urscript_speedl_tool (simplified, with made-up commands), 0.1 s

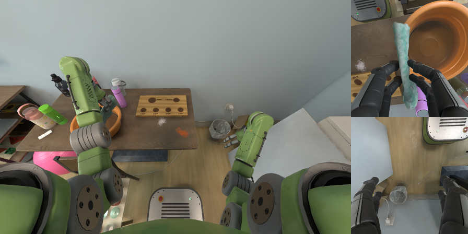R 391 696 306, 0 100 0, -100 0 1, 126, tips 18 -74 147, 18 74 147, -18 74 147, -18 -74 147. L -412 515 450, -1 100 1, -98 -1 18, 0, tips 18 2 146, 18 -13 146, -18 -8 147, -18 7 147. Base. Head 0 53. Camera 1482, 0 80 60, 100 0 0

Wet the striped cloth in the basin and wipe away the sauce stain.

right: speedl(in_tool([0.000, 0.000, 0.000, 0.00, 0.00, 0.00]), a=5)
right: rq_move(0)
right: set_thumb([0.000, 0.000, 0.000])
right: set_index([0.000, 0.000, 0.000])
right: set_middle([0.000, 0.000, 0.000])
right: set_ring([0.000, 0.000, 0.000])
left: speedl(in_tool([-0.077, -0.176, 0.003, 0.01, 0.02, 0.72]), a=5)
left: rq_move(255)
left: set_thumb([0.000, 0.000, 0.000])
left: set_index([0.000, 0.000, 0.000])
left: set_middle([0.000, 0.000, 0.000])
left: set_ring([0.000, 0.000, 0.000])
set_base([0.000, 0.000, 0.00])
set_head([0.00, 0.00])
